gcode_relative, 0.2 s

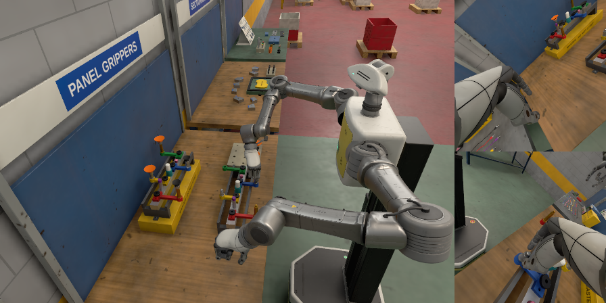R 494 -55 138, 0 0 -100, -28 96 0, 12, tips 15 30 134, 16 71 136, 7 47 78, -11 43 71. L 502 551 333, 0 0 -100, -98 20 0, 26, tips 14 -21 134, 16 -80 136, 7 -47 80, -11 -44 71. Base. Camera 372 1093 1134, 18 -79 -58, -98 -19 -5

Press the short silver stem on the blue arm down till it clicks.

T1 G91 G1 X-0.2 Y0.1 Z1.1 A0.0 B0.0 C0.0 S3.9
T1 M100 (thumb) 0.5 2.3 0.1
T1 M100 (index) 0.5 -3.4 0.1
T2 G91 G1 X0.0 Y0.0 Z0.0 A0.0 B0.0 C0.0 S26.3
